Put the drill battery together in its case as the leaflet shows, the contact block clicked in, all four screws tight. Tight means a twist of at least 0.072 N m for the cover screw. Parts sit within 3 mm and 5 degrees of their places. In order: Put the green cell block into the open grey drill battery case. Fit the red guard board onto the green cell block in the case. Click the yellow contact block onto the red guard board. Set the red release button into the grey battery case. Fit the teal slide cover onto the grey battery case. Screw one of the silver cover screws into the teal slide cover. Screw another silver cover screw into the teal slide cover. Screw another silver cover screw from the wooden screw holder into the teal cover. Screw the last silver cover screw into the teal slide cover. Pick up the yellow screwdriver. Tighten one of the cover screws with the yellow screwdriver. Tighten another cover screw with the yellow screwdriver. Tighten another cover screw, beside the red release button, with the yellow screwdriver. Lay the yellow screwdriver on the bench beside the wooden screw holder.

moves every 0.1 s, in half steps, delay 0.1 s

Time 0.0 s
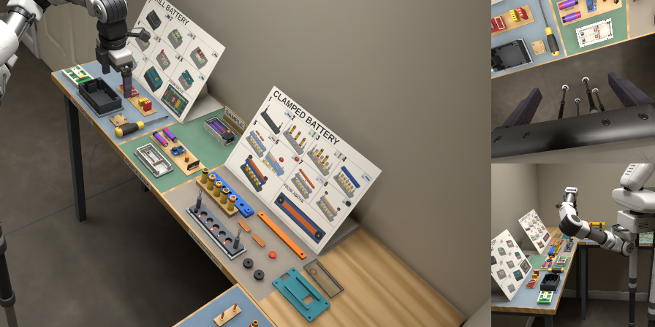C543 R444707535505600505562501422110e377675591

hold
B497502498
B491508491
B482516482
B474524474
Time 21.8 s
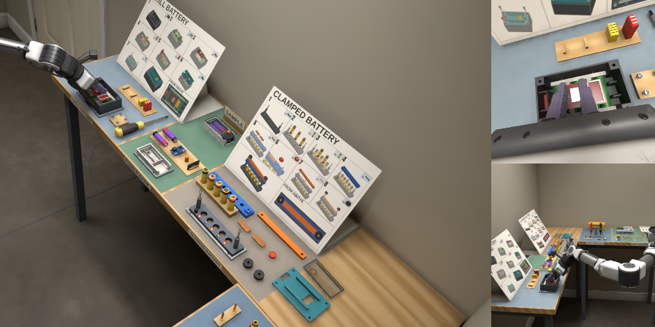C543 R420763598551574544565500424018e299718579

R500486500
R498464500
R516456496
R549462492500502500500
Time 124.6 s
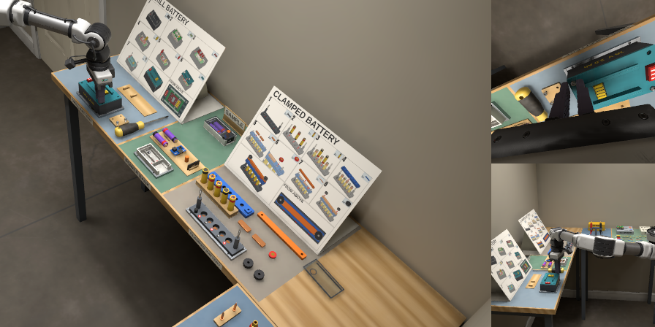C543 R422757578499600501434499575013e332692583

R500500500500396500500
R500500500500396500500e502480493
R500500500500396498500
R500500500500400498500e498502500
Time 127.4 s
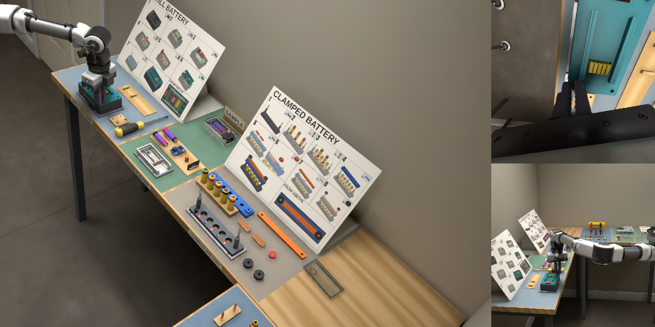C543 R422760578499600501564500577008e332701585

R500500500500610500500e500512502
R500500500500610500500e496506501
R500500500500612500500
R500500500500612500500e502512501
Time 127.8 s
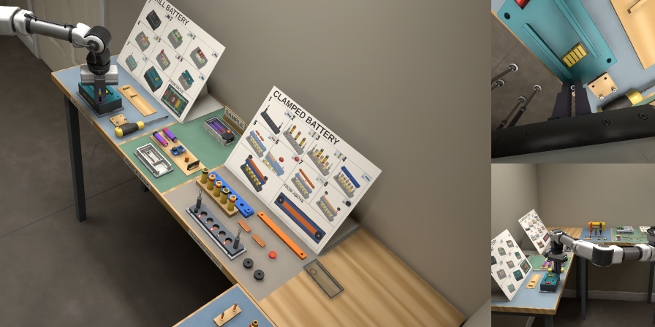C543 R422760578499600501600501494008e332704585

R500500500500610500500
R500500500500610500500e498504500
R500500500500612500500
R500500500500612500500e498506500
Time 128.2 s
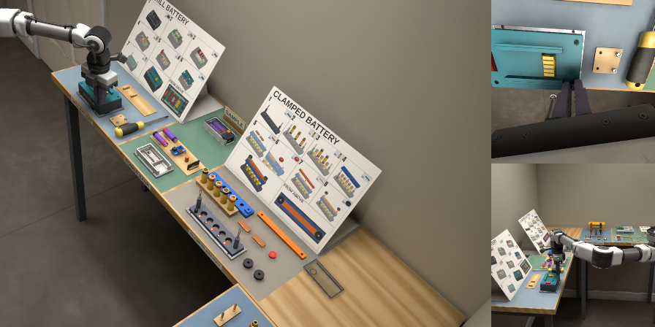C543 R422760578499600501563501422008e332706585

R500500500500610500500
R500500500500602500500e496504501
R500500500500566500500
hold
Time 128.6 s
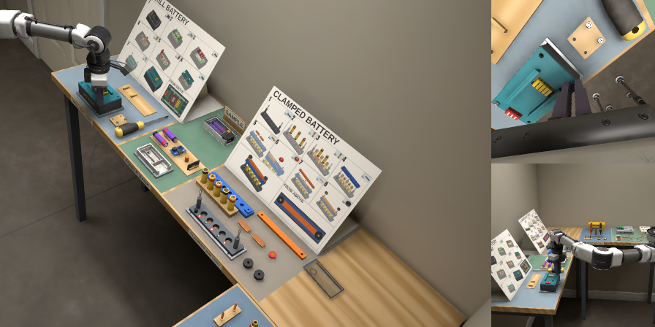C543 R422760578499600501509501400008e332706585

hold
hold
R500500500500500500510
R500500500500500500505
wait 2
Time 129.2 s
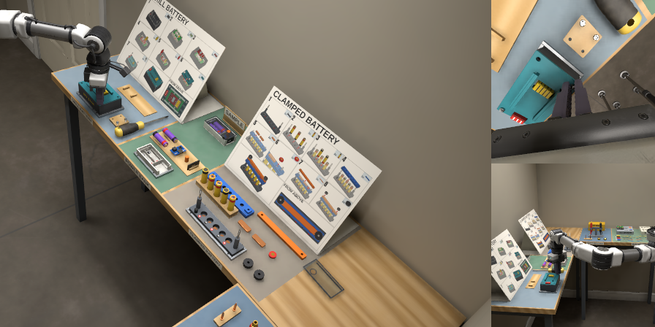C543 R422760578499600501508501400012e332707585

hold
hold
R500496502500492500500
R500486500500476500500
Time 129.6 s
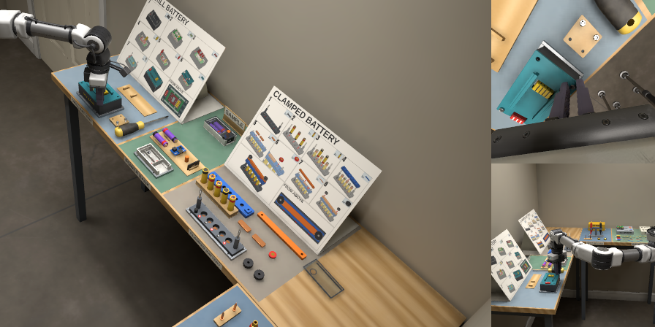C543 R422760578499600501511501401013e332707585

R500482500500450500500
R500490500500420500500e496488499
R500498500500402500500e496488499
R500500500500396500500
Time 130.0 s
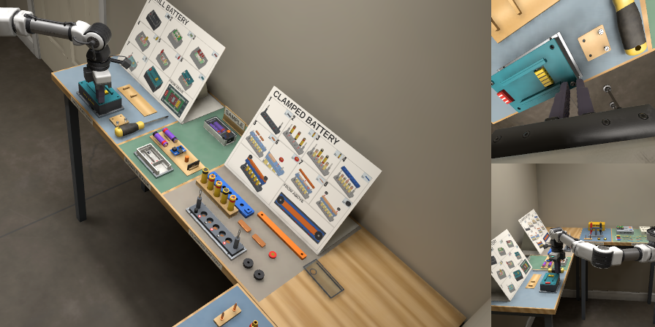C543 R422757578499600501568501426013e332704585

R500500500500396500500e498488499
R500500500500396500500
R500500500500396500500
R500500498500396500500e498488499
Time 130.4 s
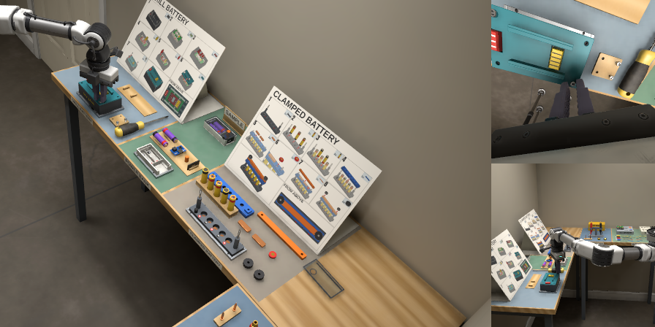C543 R422757578499600501599501485013e332703585

R500502498500396500500
R500500500500396500500e500488498
R500500500500396500500
R500500500500396500500e500486498
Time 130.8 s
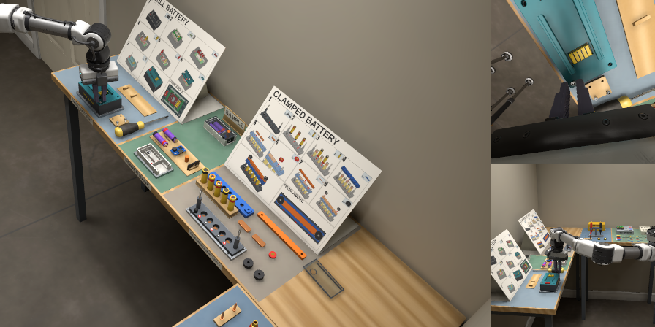C543 R422758578499600501575500567013e332700585

R500500500500396500500
R500500500500396500500e501486498
R500500500500396500500
R500500500500396498500e499482496
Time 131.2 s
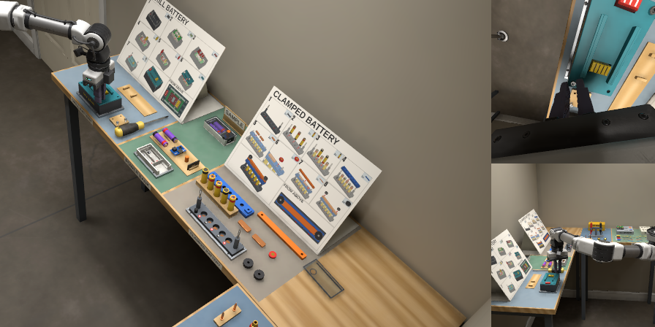C543 R422758578499600501516499599013e332698584

R500500500500396498500
R500498500498396500500e501482496
R500500500498396500500
R500500500500396500500e501482496
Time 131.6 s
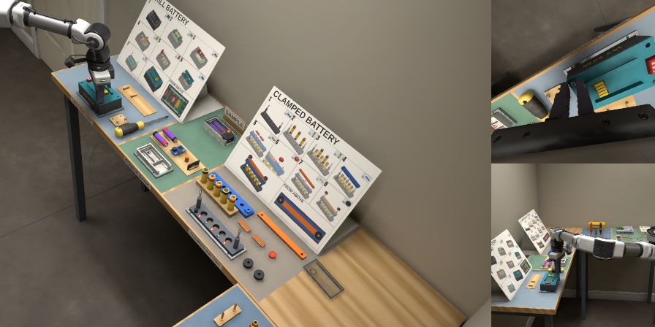C543 R422757578499600501442499581013e332694583

R500500500500396500500
R500500500500396500500e502480493
R500500500500396500500
R500498500500396500500e500478494
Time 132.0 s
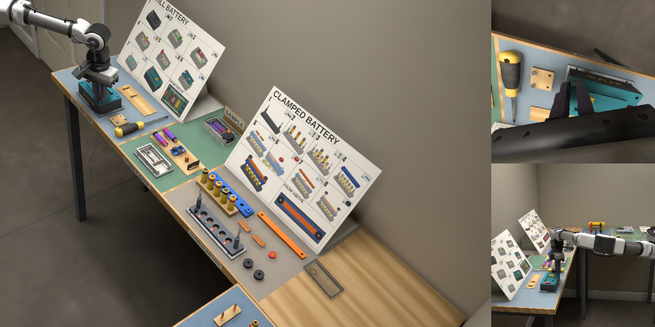C543 R422758578499600501402499517013e332690582

R500506500500410500500
R500516500500436498500
R500518500500462498500
R500508502500484500500
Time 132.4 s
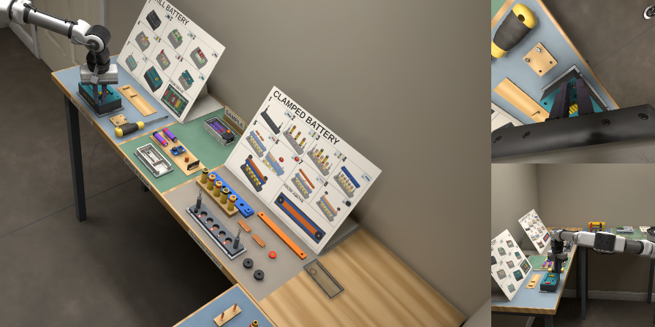C543 R422760578500600501406500467013e332689582

hold
hold
R500502500500500500487
hold
hold
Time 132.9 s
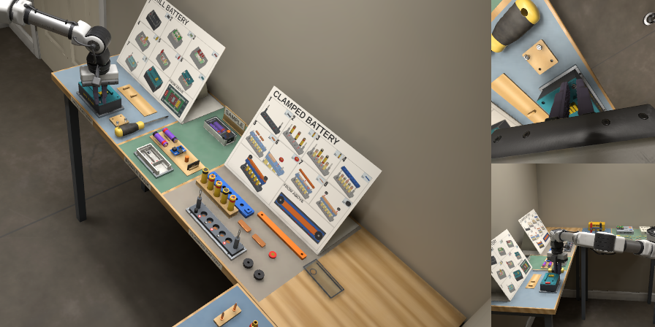C543 R422760578499600501406499466008e332689582

hold
R500502500500526500500e500500500
R500502500500570500500
R500502500500600500500e497516505
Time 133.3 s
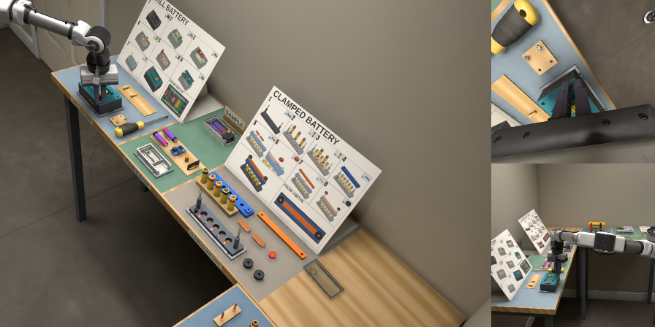C543 R422760578499600501401499489008e332690582

R500502500500610500500
R500502500500612500500e500522506
R500502500500612500500
R500502500500612500500e499516504
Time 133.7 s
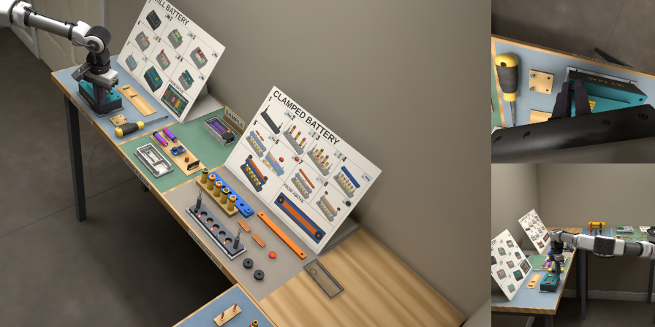C543 R422760578499600501424499565008e332694583

R502502500500610500500
R502502500500610500500e501518504
R502502500500612500500
R500502500500612500500e499512502
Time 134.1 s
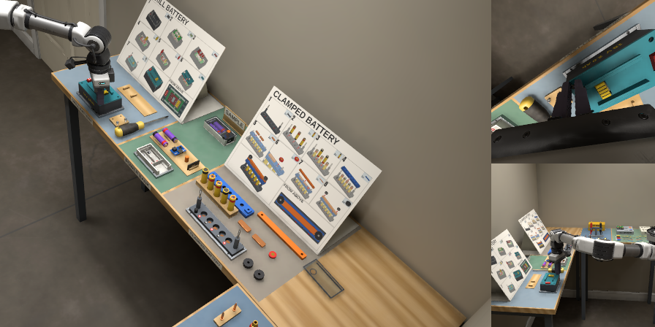C543 R422760578499600501497499600008e332698584

R500502500500610500500
R500502500500610500500e499514502
R502502500500612500500
R502502500500612500500e499512502
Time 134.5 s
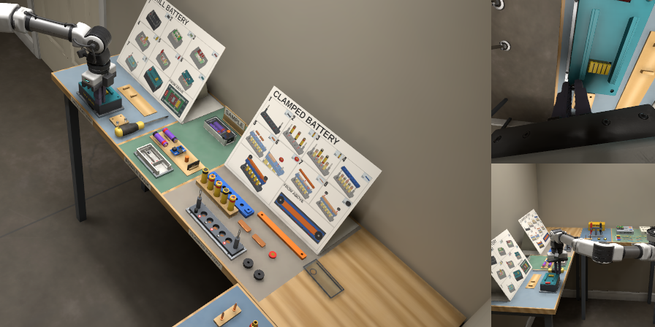C543 R422760578499600501564500577008e332701585

R500502500500610500500
R500502500500610500500e500512502
R500502500500612500500
R500502500500612500500e496506501
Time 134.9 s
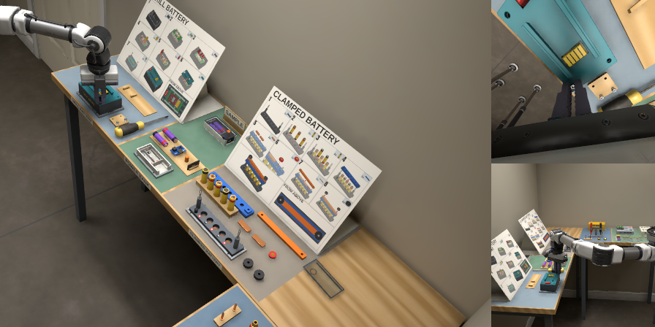C543 R422760578499600501600501505008e332703585

R500502500500610500500
R500502500500610500500e496508501
R500502500500612500500
R500502500500612500500e502510501
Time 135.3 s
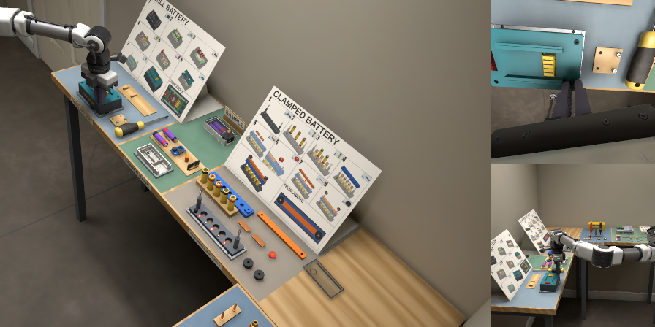C543 R422760578499600501571501430008e332705585

R500502500500612500500
R500502500500586500500e498504500
R500502500500542500500
hold
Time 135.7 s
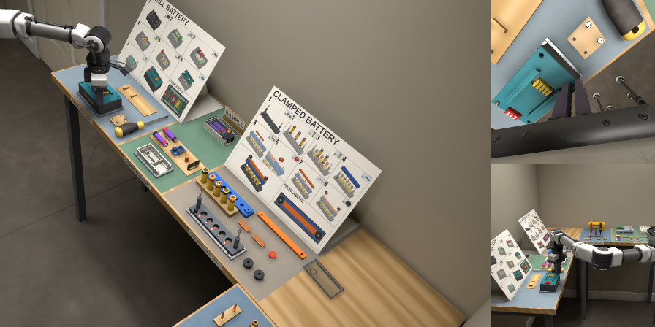C543 R422760578499600501509501400008e332706585

hold
R500502500500500500510
R500502500500500500505
hold
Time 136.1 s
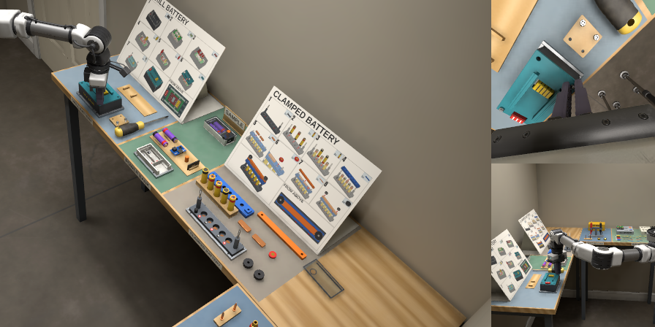C543 R422760578499600501508501400015e332706585

hold
R500498502
R502482500
R510466498500492500500
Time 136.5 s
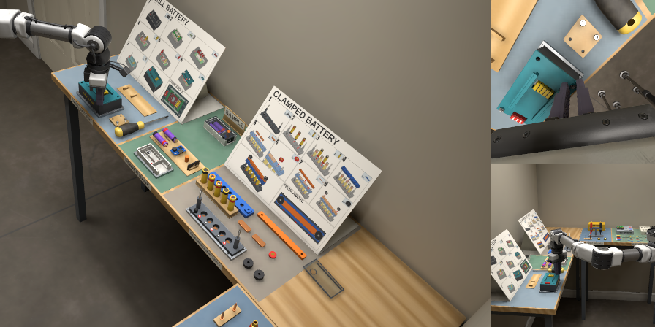C543 R422759578499600501509501400013e332706585

R536470489500458500500
R561482480500422500500e559482481
R551494483500404500500e549484483
R525498492502400500505e520488491
